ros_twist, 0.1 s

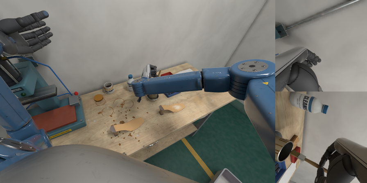R 809 93 215, 68 -66 -32, 71 71 5, 0, tips 25 53 154, 27 78 157, 9 64 89, -15 61 80, -31 59 72. L 517 571 597, 90 -39 17, -43 -81 40, 136, tips 21 15 175, 30 -148 177, 6 -149 178, -18 -150 173, -40 -147 146. Camera 134 30 725, 67 22 -71, 32 -95 0

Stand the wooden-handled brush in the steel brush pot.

right_twist: {linear: {x: 0.000, y: 0.002, z: -0.119}, angular: {x: 0.00, y: 0.00, z: 0.00}}
right_gripper: {position: 0.000}
right_thumb: {thumb_x: 0.000, thumb_y: 0.000, thumb_z: 0.000}
right_index: {index_x: 0.000, index_y: 0.000, index_z: 0.000}
right_middle: {middle_x: 0.000, middle_y: 0.000, middle_z: 0.000}
right_ring: {ring_x: 0.000, ring_y: 0.000, ring_z: 0.000}
right_little: {little_x: 0.000, little_y: 0.000, little_z: 0.000}
left_twist: {linear: {x: 0.000, y: 0.000, z: 0.000}, angular: {x: 0.00, y: 0.00, z: 0.00}}
left_gripper: {position: 0.136}
left_thumb: {thumb_x: 0.000, thumb_y: 0.000, thumb_z: 0.000}
left_index: {index_x: 0.000, index_y: 0.000, index_z: 0.000}
left_middle: {middle_x: 0.000, middle_y: 0.000, middle_z: 0.000}
left_ring: {ring_x: 0.000, ring_y: 0.000, ring_z: 0.000}
left_little: {little_x: 0.000, little_y: 0.000, little_z: 0.000}
